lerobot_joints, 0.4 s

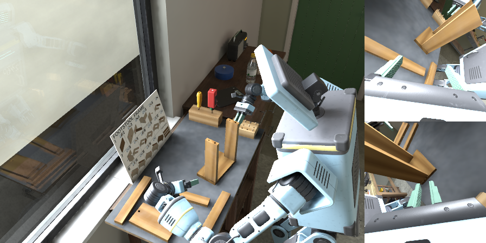R joints 38 61 -20 121 99 -67 -7, 409 -225 994, 15 74 -66, 72 -54 -44, 21. L joints 57 46 -27 86 112 -94 -38, 477 249 998, -15 -83 -54, -86 -16 49, 110. Torso joints 472. Base. Camera 37 1062 2078, 37 -69 -62, -89 -45 -4
{"right_j1.pos": 37.7, "right_j2.pos": 61.4, "right_j3.pos": -20.4, "right_j4.pos": 120.6, "right_j5.pos": 99.4, "right_j6.pos": -67.5, "right_j7.pos": -7.2, "right_grip.pos": 19, "left_j1.pos": 57.1, "left_j2.pos": 45.7, "left_j3.pos": -27.0, "left_j4.pos": 85.7, "left_j5.pos": 111.6, "left_j6.pos": -94.0, "left_j7.pos": -38.3, "left_grip.pos": 100, "t1.pos": 472.2, "forward.pos": 0.0, "left.pos": 0.0, "turn_left.pos": 0.0}

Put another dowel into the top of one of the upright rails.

{"right_j1.pos": 51.6, "right_j2.pos": 61.7, "right_j3.pos": -30.5, "right_j4.pos": 118.0, "right_j5.pos": 88.3, "right_j6.pos": -84.0, "right_j7.pos": 18.3, "right_grip.pos": 19, "left_j1.pos": 65.8, "left_j2.pos": 49.3, "left_j3.pos": -33.9, "left_j4.pos": 78.9, "left_j5.pos": 99.9, "left_j6.pos": -99.6, "left_j7.pos": -24.7, "left_grip.pos": 100, "t1.pos": 472.2, "forward.pos": 0.0, "left.pos": 0.1, "turn_left.pos": 0.0}
